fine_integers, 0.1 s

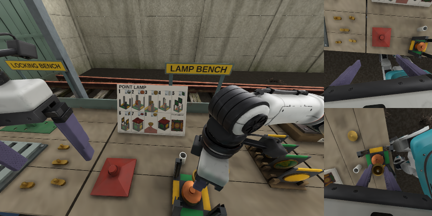R 270 -145 178, 0 1 -100, -82 57 0, 41. L 310 199 316, 0 0 -100, 0 -100 0, 128. Base. Head -9 37. Camera 156 -13 542, 79 -12 -61, -15 -99 0
26986,-14513,17843,-14636,27784,88,4121,30985,19919,31562,31414,5,-4,12800,0,0,0,-1510,6506

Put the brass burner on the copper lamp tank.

27100,-14429,16943,-15478,27326,88,3052,30984,19915,31567,31416,2,0,12800,0,0,0,-1521,6505
